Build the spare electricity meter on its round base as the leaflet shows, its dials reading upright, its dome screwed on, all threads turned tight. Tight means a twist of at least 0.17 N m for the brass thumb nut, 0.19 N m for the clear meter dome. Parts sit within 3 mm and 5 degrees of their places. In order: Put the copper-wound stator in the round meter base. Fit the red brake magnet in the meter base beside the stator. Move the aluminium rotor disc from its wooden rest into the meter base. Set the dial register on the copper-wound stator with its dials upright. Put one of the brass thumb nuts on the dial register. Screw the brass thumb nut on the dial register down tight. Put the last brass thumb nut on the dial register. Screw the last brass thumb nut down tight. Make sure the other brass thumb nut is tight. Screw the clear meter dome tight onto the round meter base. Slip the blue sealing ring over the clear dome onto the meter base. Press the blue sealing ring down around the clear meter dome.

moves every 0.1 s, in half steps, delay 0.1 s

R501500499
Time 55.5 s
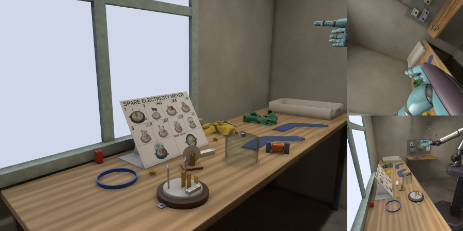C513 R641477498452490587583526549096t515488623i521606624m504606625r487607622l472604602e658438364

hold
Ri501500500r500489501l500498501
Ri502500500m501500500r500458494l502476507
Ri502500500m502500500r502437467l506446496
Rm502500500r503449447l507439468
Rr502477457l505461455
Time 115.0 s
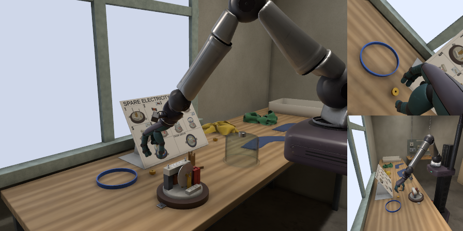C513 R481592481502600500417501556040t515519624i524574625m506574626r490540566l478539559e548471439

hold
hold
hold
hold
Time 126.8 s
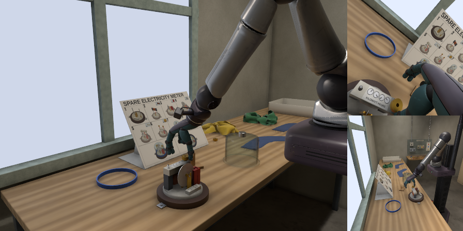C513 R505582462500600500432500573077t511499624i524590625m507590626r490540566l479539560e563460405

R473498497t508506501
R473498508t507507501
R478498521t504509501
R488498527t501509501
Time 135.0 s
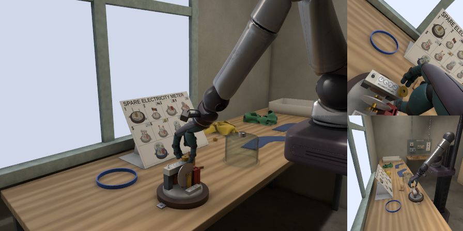C513 R510582456500600501432500574035t515522624i524572625m507572625r490540566l479539560e567460398

R503498500499522501500t500511500i500487500m500487500
R503498500499544501500t500501500i500494500m500497500
R503500500500560500500t501505498i499498499m499497498l500500499
R504500498500566500500t503516495i498494497m499492495r500500497l501500498
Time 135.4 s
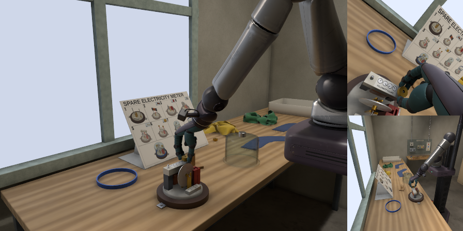C513 R510582456500600500443500582019t514528625i524561626m507563627r490540566l479539560e568463393

R504500498500566500500t503523492i498491496m499487494l501500497
R506498500500566500500t503523492i498490496m499484493r500500497
R506498500500564500500t504523492m499482492r500500497l501500497
R506498500499562499500r500500497
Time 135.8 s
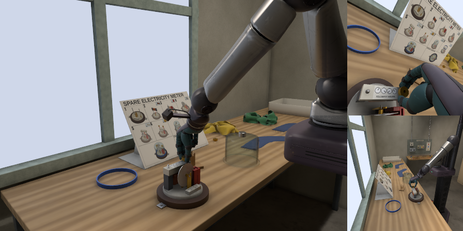C513 R510582456499600500477500597017t513531624i523560625m507566627r490540563l479539557e566469386

R507498501499560499500m498481491r500500497l501500497
R507498501499558499500r500500497
R506498500500554500500m498485493l500500498
R506498500501552499500m498486493r499501498l500501498
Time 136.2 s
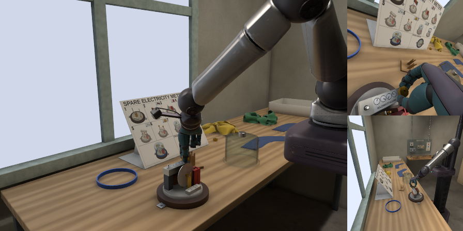C513 R510582456499600500510500599016t516531624i523561625m507562626r491539559l480539554e563474384

R504498498501550499500
R504498498499550499500
R504498501499548499500t501522492r500501499l500501499
R504498501500544500500
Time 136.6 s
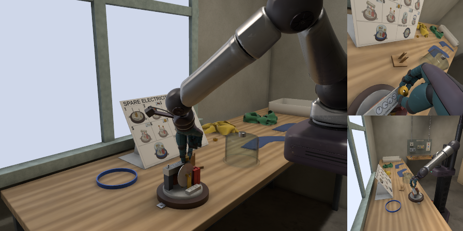C513 R510582456500600500538500593016t517531624i523561625m505562625r490540558l479540552e559479385

R504498501500530500500
Rt500522492i499489496r500501499l500501499
hold
hold
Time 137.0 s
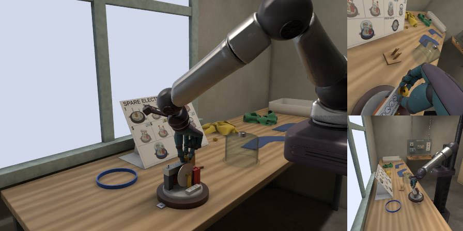C513 R510582456500600500552500585015t516531624i524561625m505562625r490541557l479541551e557481386

Rr499501499
hold
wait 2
Rt499522491m501488494r500501500
R503498500
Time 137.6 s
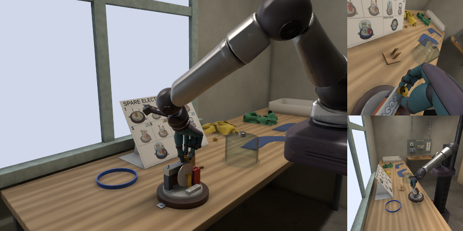C513 R510582456500600500553500585015t516531624i524561625m505562625r490542556l478542551e557481386

hold
R503498500500508500500
R503496500500528500500
R503496500500546500500
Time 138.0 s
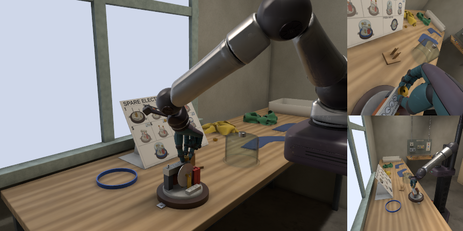C513 R510582456500600500554500584016t516531623i524561625m507562625r490543556l478542551e556482386

R503498500500556500500
R504498498500558500500
R504496498500554500500
R504496498499552501500
